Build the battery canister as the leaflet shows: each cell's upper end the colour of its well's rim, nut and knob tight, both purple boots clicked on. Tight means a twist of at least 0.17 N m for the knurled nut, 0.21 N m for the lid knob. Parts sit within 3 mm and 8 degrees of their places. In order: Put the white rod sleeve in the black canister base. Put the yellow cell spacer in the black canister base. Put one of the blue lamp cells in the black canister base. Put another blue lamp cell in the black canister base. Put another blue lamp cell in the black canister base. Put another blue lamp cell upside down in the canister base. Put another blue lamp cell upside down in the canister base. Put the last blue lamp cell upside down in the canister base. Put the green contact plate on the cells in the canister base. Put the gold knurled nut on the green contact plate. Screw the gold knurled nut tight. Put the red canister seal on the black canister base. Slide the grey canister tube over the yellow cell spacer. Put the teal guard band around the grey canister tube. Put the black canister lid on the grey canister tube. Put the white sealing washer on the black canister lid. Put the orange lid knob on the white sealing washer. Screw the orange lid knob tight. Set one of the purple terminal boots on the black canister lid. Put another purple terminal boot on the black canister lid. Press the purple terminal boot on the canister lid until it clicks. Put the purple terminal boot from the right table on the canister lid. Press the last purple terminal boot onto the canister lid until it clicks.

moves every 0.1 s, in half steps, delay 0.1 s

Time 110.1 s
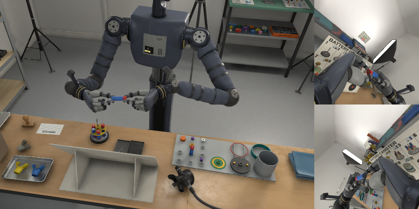C541 R457694476599489498500510400003t515534624i516560626m507544566r490541558l479540552e419741569 L474693475400506500500501600008t516470624i516439625m507455563r490457556l478458551e595718513

Rm500501498r500501498l500501499 Lt501504500i500496500
Lt500505500i500494500m500501505r500502504l501502503
Lt499503500i499495500m500502507r500501504l500501503
Rm500500499r499502499l500501500 Lt498501500m500502508r500502507l500501504
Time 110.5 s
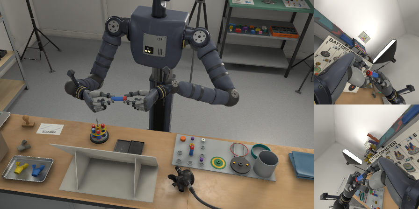C541 R457694476599489499500510400004t515534624i516560626m507545564r490542556l478541551e419741569 L474693475400506500500501600015t517475624i516434625m507456565r490458558l478459553e595718513

Lm500500506l500501502
Lm500500502r500500504l501502504
Lm500500502r500500502l501501504
Lm500500502r500500502
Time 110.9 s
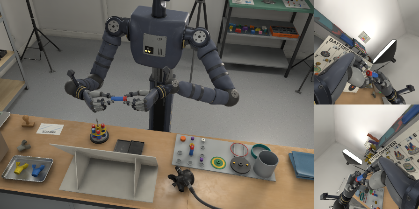C541 R457694476599489499500510400004t515534624i516560626m507545563r490543556l478542551e419741569 L474693475400506500500501600016t515475624i516432625m507457572r490459564l479461557e595718513

Lr500500502l500500502
hold
Rt503516495 Lr500500501
hold
R497500500 L503500500
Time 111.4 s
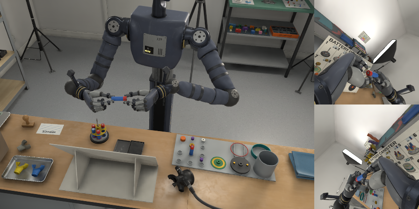C541 R457694476599489499500510400004t515534624i516560626m507545563r490543556l478542551e419741569 L474693475400506500500501600016t515475624i516432625m507457574r490459566l478461560e595718513

R479506503500500503500 L525502501500502497500
R463514506497498508500 L550506499499502490500e559460512
R474526513492494518500 L555524499498502480500e569442511
R492534518490490528500 L552542501496504471500
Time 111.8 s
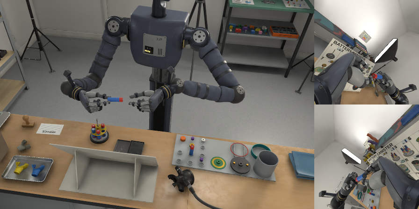C541 R451697477600494500500508400004t515533624i516560626m507545563r490543556l478542551e416740570 L481694475401512500501502600015t515475624i516432625m507457574r490460566l478461560e602714515

R502536520488488532500 L548550500495506464500
R505536520487488533500 L544554498496506463500
R506538519488490532500 L544554498496506463500
R506536519488490532500 L545552500495506464500
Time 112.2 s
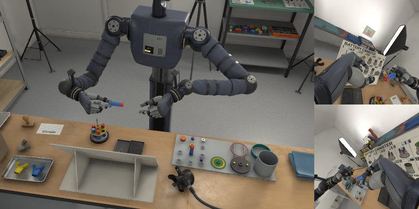C541 R452706482598519508508500400004t515533624i516560626m507545563r490543556l478542551e412738572 L492707475407537503505504600015t515475624i516432625m507457574r490460566l478461560e614701517

R505536520488488532500 L547550498495506464500
R503534519488490532500 L550548499496504463500
R502534517488490532500 L553546496496504463500
R499532517488488532500 L554544497495506464500
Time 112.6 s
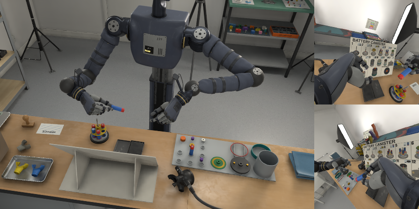C541 R453715486589543512516494402004t515533624i516560626m507545563r490543556l478542551e408736573 L503719474421561505510506599015t515475624i516432625m507457574r490460566l478461560e620691519

R496530514488488532500 L555542496495506464500
R495530512488490532500 L557542495496504463500
R495530512488490532500 L558542496496504463500
R492530512488490532500 L561542496496506463500
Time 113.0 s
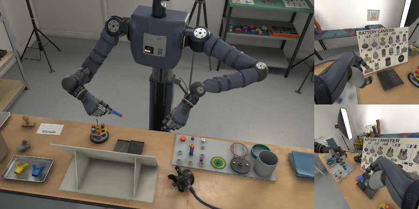C541 R451723489575565515527491404004t515533624i516560626m507545563r490543556l478542551e404734575 L516730473441581505516506599015t515475624i516432625m507457574r490460566l478461560e624686523

R489530512488490532500 L561540496495506464500
R488528511488490532500 L561538493495506464500
R490528509488488532500 L563538495496504463500e505488506
R488526511488488532500 L564538494496504463500e504488504
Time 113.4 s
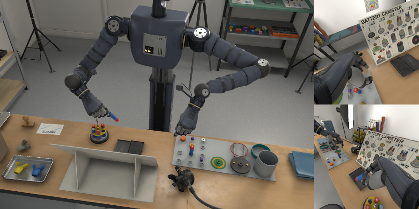C541 R448731492555582513537490407004t515533624i516560626m507545563r490543556l478542551e400732576 L531739472466594504522504598015t515475624i516432625m507457574r490459566l478461560e627683526

R488528511488490532500 L564538494495506464500
R487528509488490532500 L563538495496506466500
R485528511488490532500 L555532496497504470500
R485528511488490532500 L543524497497502476500
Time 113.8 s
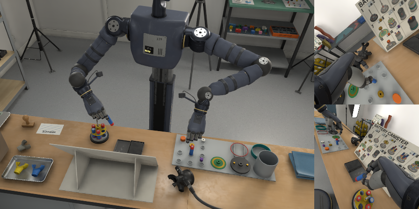C541 R445738494532594509546493412004t516533624i516560626m507545563r490543556l478542551e397730578 L546748471492600502526501597015t515475624i516432625m507457574r490460566l478461560e628682527

R484528509488488532500 L523512498
R483526508490488531500 L506502500499500496500
R487522506491492526500 L500500500
R490518504492494521500
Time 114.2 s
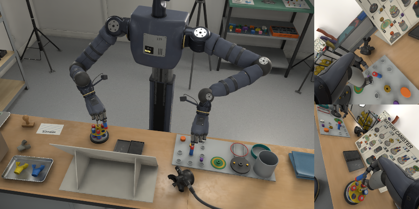C541 R440744496508600503555498416004t516533624i516560626m507545563r490543556l478542551e394728580 L551750470500600500527500596015t515475624i516432625m507457574r490460566l478461560e629682528

R493510504495496512500
hold
hold
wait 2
R499502499
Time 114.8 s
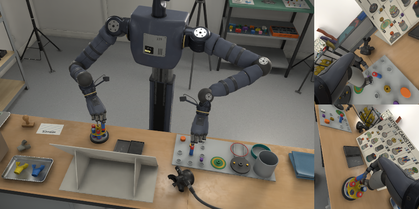C541 R439746496500600500557500418004t516533624i516560626m507545563r490543556l478542551e393728582 L551750470500600500527500596015t515475624i516432625m507457574r490460566l478461560e629682528

R497504497501500499500
R497508497
R496510498501500499500
R497510500
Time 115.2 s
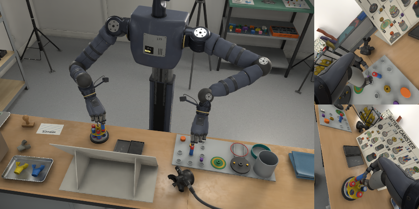C541 R438747495501600501557500418004t516533624i516560626m507545563r490543556l478542551e393728581 L551750470500600500527500596015t515475624i516432625m507457574r490460566l478461560e629682528

R497508500
R500510500
R500510500
R500510500
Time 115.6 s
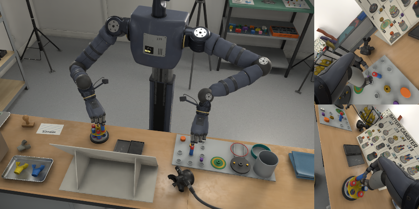C541 R438750495501600501557500418004t516533624i516560626m507545563r490543556l478542551e394728582 L551750470500600500527500596015t515475624i516432625m507457574r490460566l478461560e629682528

R500510500
R500510500
R500510500
R500510500
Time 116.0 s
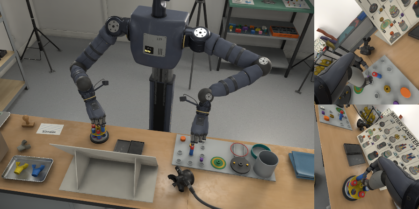C541 R438752495501600501557500418004t516533624i516560626m507545563r490543556l478542551e394729583 L551750470500600500527500596015t515475624i516432625m507457574r490460566l478461560e629682528

R500510500
R500510500
R500510500
R500510500
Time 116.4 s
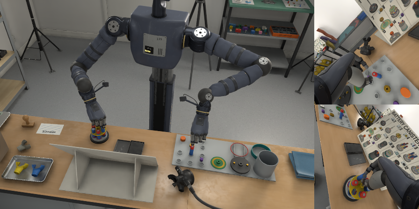C541 R438754495501600501557500418004t516533624i516560626m507545563r490543556l478542551e394729584 L551750470500600500527500596015t515475624i516432625m507457574r490460566l478461560e629682528

R500510500
R500510500
R500510500
R500508500
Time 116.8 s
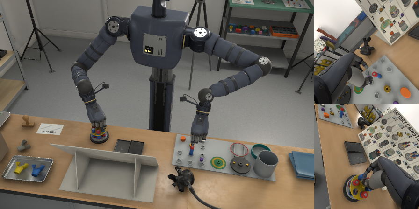C541 R438757495501600501557500417004t516533624i516560626m507545563r490543556l478542551e395730584 L551750470500600500527500596015t515475624i516432625m507457574r490460566l478461560e629682528

hold
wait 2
Rt501509497i501491497
Rt500501500i500499500
Rt500498500i500501500
